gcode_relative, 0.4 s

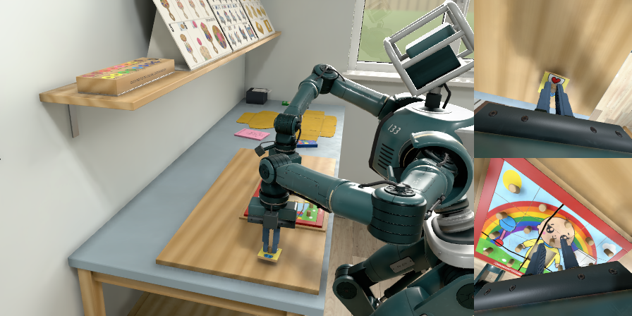R 415 2 838, -1 1 -100, 73 -69 -1, 30. L 392 334 835, 1 0 -100, -100 -4 -1, 11. Base. Camera 262 1169 1409, 24 -90 -38, -97 -26 2

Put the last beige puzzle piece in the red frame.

T1 G91 G1 X-11.7 Y-39.2 Z43.1
T2 G91 G1 X-3.2 Y-36.4 Z23.3 A-0.2 B0.1 C10.7 S0.0
